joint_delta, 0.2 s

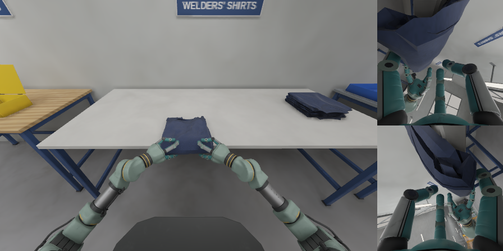R joints 24 31 -33 112 -143 31 53, 578 -66 50, 72 69 -8, -64 63 -44, 56, tips 0 -13 147, 70 40 147, -12 7 147. L joints 22 29 -29 113 -142 34 48, 578 70 51, 73 -68 -8, 64 64 43, 57, tips 0 14 147, 71 -41 147, -12 -7 147. Torso joints 264. Base. Head 0 36. Camera 112 0 495, 81 0 -59, 0 -100 0

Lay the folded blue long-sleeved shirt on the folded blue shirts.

R523498487467527485487499i500500500m500500500 L520498490469524487487499i500500500m500500500 B500500500 E500500
